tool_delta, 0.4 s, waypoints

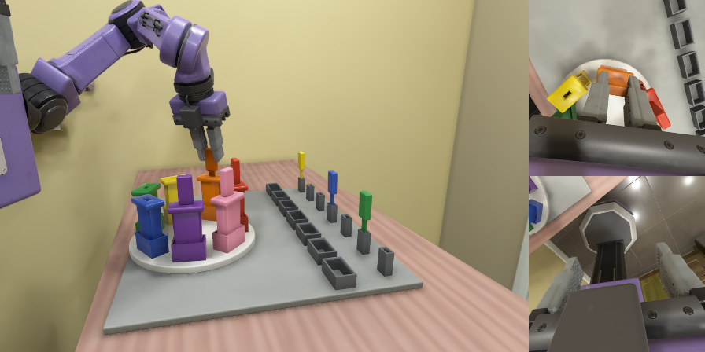R -272 -3 297, 0 100 0, -14 0 -99, 94. L -109 136 661, 11 94 32, 95 0 -31, 23. Base. Camera 1174, 0 27 96, 100 1 0

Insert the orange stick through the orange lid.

R500500500 L496500511500500500489 B500500500
